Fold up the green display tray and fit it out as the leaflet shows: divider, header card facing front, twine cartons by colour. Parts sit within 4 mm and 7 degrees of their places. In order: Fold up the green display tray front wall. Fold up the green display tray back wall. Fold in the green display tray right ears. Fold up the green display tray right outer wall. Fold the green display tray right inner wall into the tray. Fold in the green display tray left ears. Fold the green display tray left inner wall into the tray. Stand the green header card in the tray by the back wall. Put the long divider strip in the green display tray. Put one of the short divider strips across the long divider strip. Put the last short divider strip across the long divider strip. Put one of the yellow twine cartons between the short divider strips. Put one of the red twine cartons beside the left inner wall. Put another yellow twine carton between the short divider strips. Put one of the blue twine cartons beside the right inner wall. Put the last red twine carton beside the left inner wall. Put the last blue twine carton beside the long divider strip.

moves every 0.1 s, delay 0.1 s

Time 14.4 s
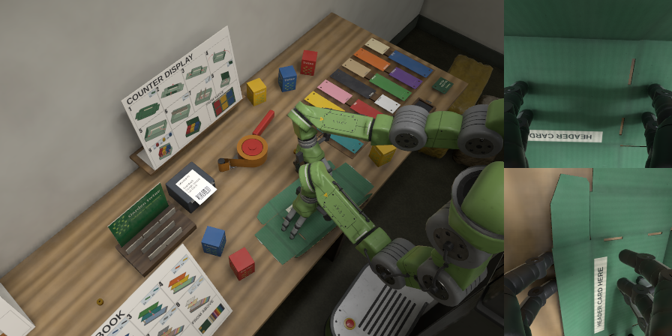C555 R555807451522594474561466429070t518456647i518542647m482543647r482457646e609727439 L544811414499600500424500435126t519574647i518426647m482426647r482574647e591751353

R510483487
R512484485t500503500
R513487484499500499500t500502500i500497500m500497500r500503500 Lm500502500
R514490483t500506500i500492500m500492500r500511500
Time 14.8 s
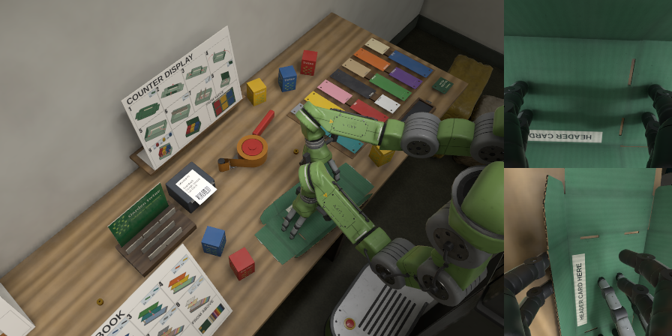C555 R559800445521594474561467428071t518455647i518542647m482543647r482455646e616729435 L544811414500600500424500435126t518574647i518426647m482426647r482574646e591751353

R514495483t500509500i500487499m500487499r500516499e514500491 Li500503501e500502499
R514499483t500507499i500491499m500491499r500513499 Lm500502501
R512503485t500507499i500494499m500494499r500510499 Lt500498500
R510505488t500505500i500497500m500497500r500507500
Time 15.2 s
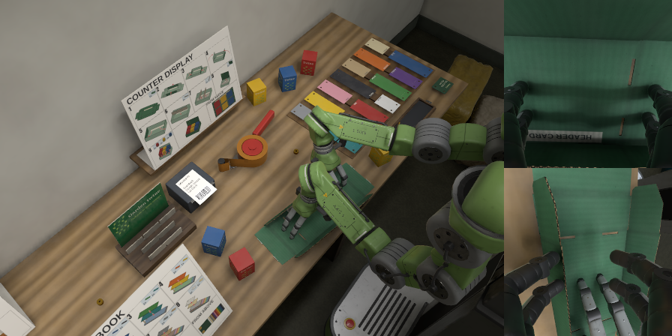C555 R565799439521594474561466428054t518462646i518532646m482532646r482463646e623730431 L544811414500600500424500435126t518574646i518426647m482426646r482574646e591751353

R509494499503500503500i500499500m500499500r500506500
R508478513508500507500t500495500i500509501m500508501r500497500 Li500504501
R506477515508500506500t500497500i500507501m500507501r500496500 Lt500498501
R503488508t500492500i500512500m500511500r500490500
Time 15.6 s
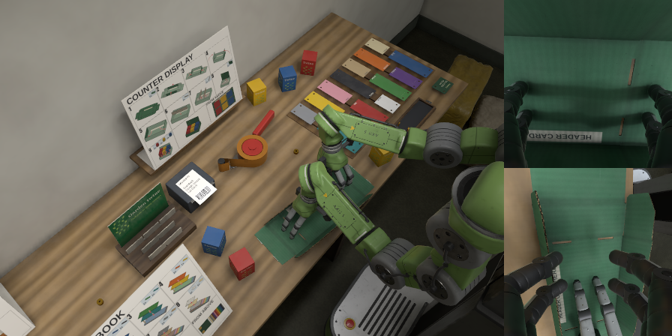C555 R568794440515597481563476426055t518463646i518534646m482534646r482466646e630732428 L544811414500600500424500435126t518574646i518426646m482426646r482574646e591751353

R500498502501500500500i500507500m500507500
R499500501
Rm500503500 Lt500498502
Ri500501500 Lm500502502
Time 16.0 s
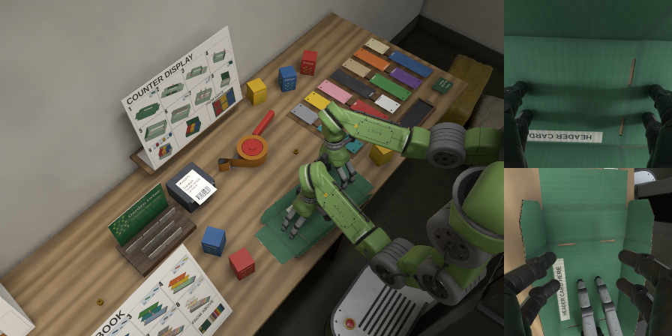C555 R568793442514597482563477426069t518457647i518542647m482542646r482458646e632731428 L544811414500600500424500435126t518574646i518426646m482426646r482574646e591751353

Li500504502
R500500499
R499501499
Lr500498501
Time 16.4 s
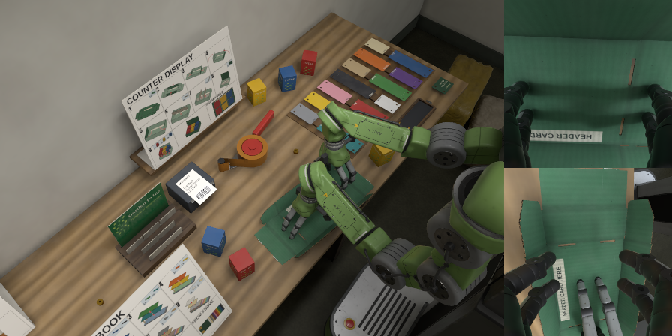C555 R568793441514597482563477426069t518457647i518543647m482543646r482457646e632731428 L544811414500600501424500435126t518574647i518426647m482426647r482574646e591751353

Lt500498500m500502500
hold
Lm500503500
R502500505501500501500
R508500522504500503500
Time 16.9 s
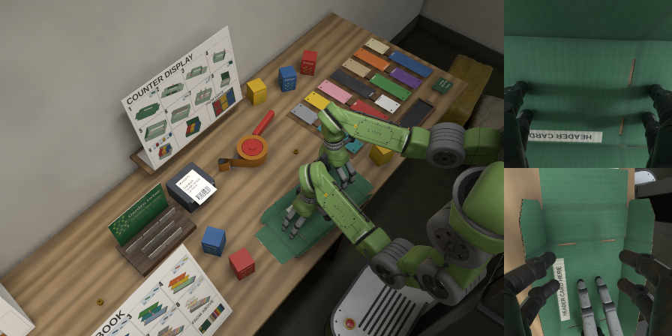C555 R568793442514597482563477426069t518457647i518543647m482543646r482457646e632731428 L544811414500600500424500435126t518574646i518426647m482426646r482574647e591751353

R513502537507500506500
R515505543508500507500
R514512538508500506500
R510527523508501506500
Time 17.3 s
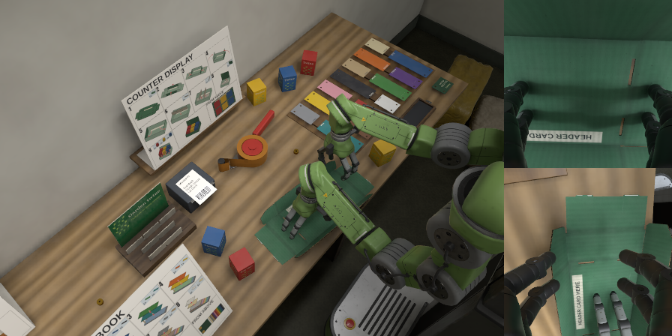C555 R572794455507599490564488424070t518457647i518543647m482543646r482457646e637733429 L544811414500600500424500435126t518574646i518426647m482426646r482574647e591751353

R507537506508501506500
R509530491
R512516481
R514506474
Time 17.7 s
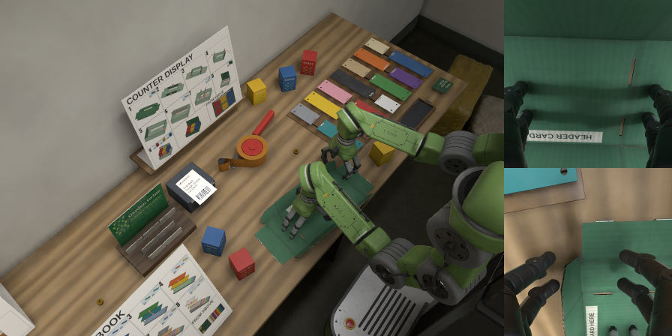C555 R576806460500600499564499423070t518457647i518543647m482543646r482457646e645740426 L544811414500600500424500435126t518574646i518426647m482426646r482574647e591751353

R513502469
R506501466
R496501467
R485500474r500502500
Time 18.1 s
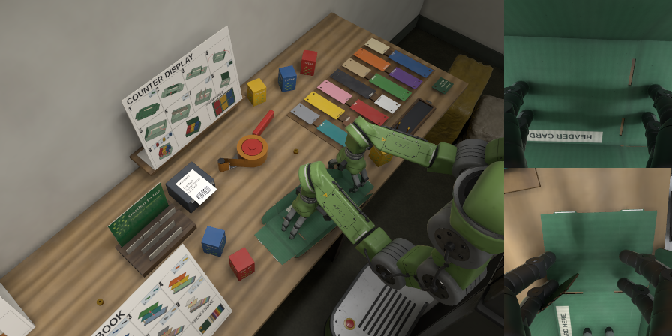C555 R580808446500600500564500423070t518457647i518543647m482543646r482456646e653742421 L544811414500600500424500435126t518574646i518426647m482426646r482574647e591751353

R479500482
R476500490
R483498496
R504491503 Lm500502502
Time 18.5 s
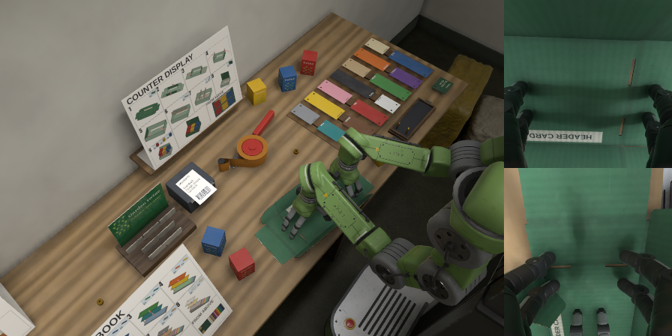C555 R573808440500600500564500423070t518457647i518543647m482543646r482458646e647742421 L544811414500600500424500435126t518574646i518426647m482426646r482574647e591751353

R524482509r500500501
R535472511e529489495 Lm500503502e501502499
R538468506r500499500 Lt500497501r500498501
R541477491
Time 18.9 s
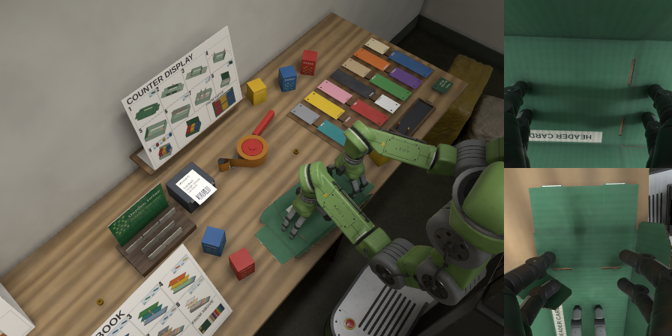C555 R579801442499600499564500423070t518457647i518543647m482543646r482457647e653739420 L544811414500600501424500435126t518574646i518426647m482426647r482574647e591751353

R539496479 Lm500503501
R526522482
R511537492
R496530505
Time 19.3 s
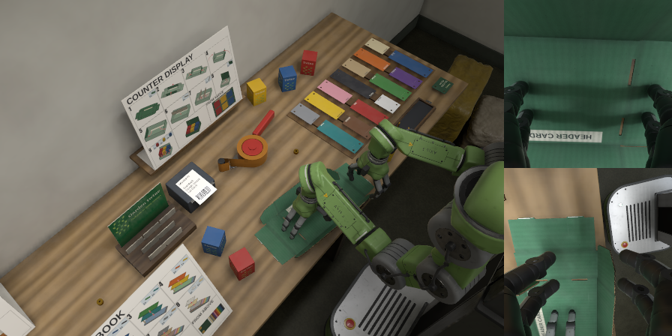C555 R594799437499600500564500423070t518457647i518543647m482543646r482457647e668738416 L544811414499600501424500435126t518574646i518426647m482426647r482574647e591751353

R486516514
R478506519 Lm500503501
R473502518 Lt500498502m500503501
R469500511 Lm500503500
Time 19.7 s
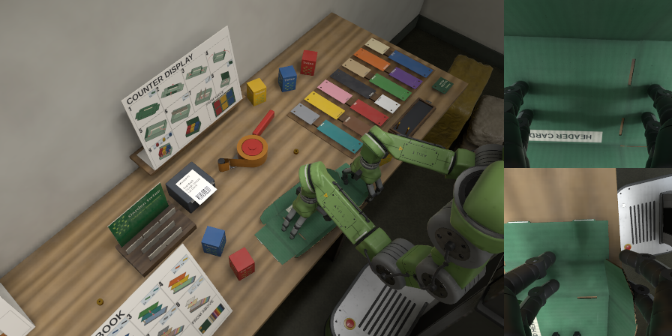C555 R590808442500600499564499423070t518457647i518543647m482544646r482457647e662741418 L544811414499600501424500435126t518574646i518426647m482426647r482574647e591751353

R468500501m500498500
R472499489 Lt500497501
R479499482t500504500i500496500m500496500r500504500
R486499478t500505500i500495500m500491500r500510500
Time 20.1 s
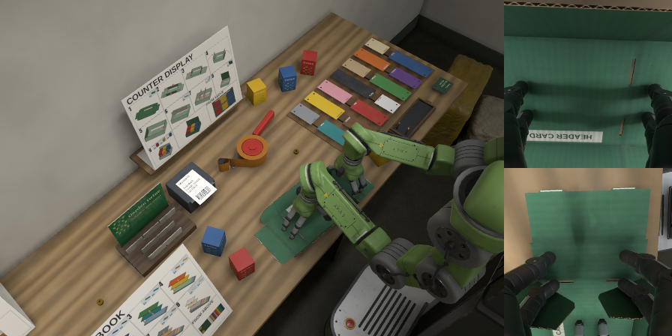C555 R577808443500600499564499423070t518457647i518543647m482543646r482457647e650741421 L544811414499600500424500435126t518574647i518426647m482426646r482574647e591751353

R494498483t500505500i500495500m500495500r500505500
R505491503t500505500i500495500m500495500r500505500 Lt500497500r500497500
R513483522t500505500i500495500m500496500r500504500
R518472531t500501500i500499500m500499500r500502500
